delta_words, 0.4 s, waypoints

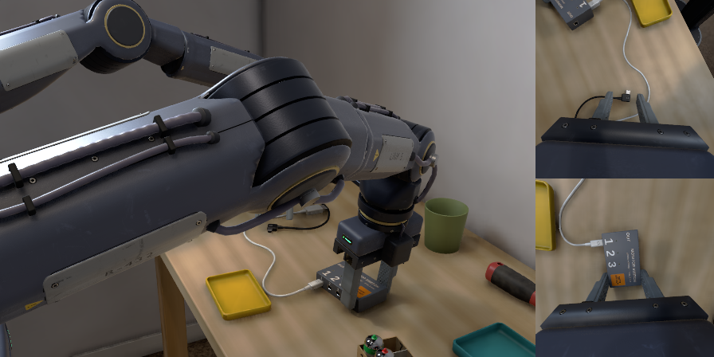R 134 464 688, -9 99 13, 83 1 56, 55. L 8 453 909, -4 90 -43, -100 0 10, 42. Camera 485, 0 39 92, 100 1 0

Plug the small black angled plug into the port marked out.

R right 0 tipaway 0 close 10 L left 2 down 12 away 5 cw 1 close 18
